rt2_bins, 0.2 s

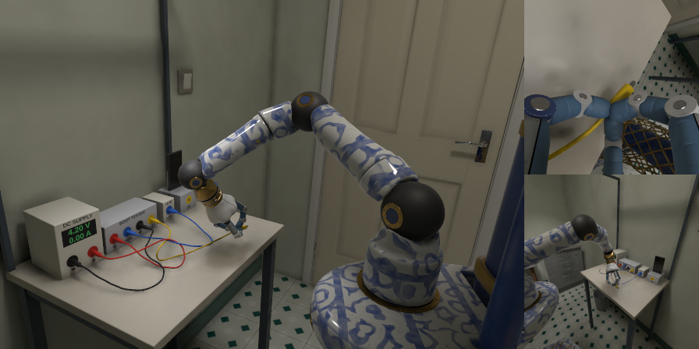R 433 -298 52, -41 -45 -80, -91 28 31, 1, tips 0 -9 133, 6 3 130, -7 6 133. Base. Camera 288 668 564, 8 -94 -33, -99 -11 5

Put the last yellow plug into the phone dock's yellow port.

0 132 110 129 120 133 179 255 128 128 128 128 128 128 128 128 128 128 128 128
